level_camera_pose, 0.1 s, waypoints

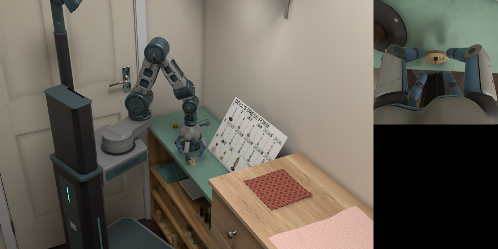R 22 1247 1873, 0 100 0, -27 0 -96, 68, tips 0 -43 157, 43 0 158, 0 44 158, -43 0 157. Base. Camera 1300, 0 50 86, 100 0 0
R506812718500600500473500404068t500500500i500500500m500500500r500500500 B500500500

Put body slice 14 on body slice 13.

R506817719500600500473500404056t500506500i495500500m500495500r505500500
